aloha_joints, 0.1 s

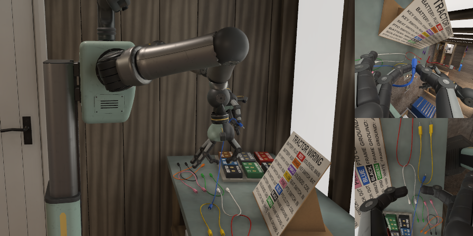R joints 109 42 -116 129 -72 -3 5, 428 -196 199, 9 -3 -100, -98 19 -9, 22, tips 0 -20 129, 23 100 131, 0 19 131, -23 103 129. L joints 104 47 -115 101 -25 26 -109, 583 54 292, 10 -76 -64, 0 -64 77, 4, tips 0 12 144, 23 -78 145, 0 -10 146, -23 -78 145. Torso joints 859. Base. Camera -35 -1415 606, 23 95 -19, 97 -24 1
[1.808, 0.814, -2.013, 1.770, -0.431, 0.452, -1.910, 0.03, 0.000, 0.012, 0.144, 0.023, -0.078, 0.145, 0.000, -0.010, 0.146, -0.023, -0.078, 0.145, 1.901, 0.734, -2.032, 2.247, -1.256, -0.048, 0.087, 0.17, 0.000, -0.020, 0.129, 0.023, 0.100, 0.131, 0.000, 0.019, 0.131, -0.023, 0.103, 0.129, 0.859, 0.000, 0.000, 0.000]

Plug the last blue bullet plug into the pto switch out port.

[1.807, 0.812, -2.013, 1.768, -0.430, 0.452, -1.910, 0.00, 0.000, -0.014, 0.130, 0.023, -0.078, 0.145, 0.000, 0.029, 0.118, -0.023, -0.079, 0.145, 1.815, 0.640, -2.016, 2.188, -1.198, -0.013, 0.283, 0.18, 0.000, -0.020, 0.129, 0.023, 0.103, 0.129, 0.000, 0.019, 0.131, -0.023, 0.103, 0.129, 0.859, 0.000, 0.000, 0.000]
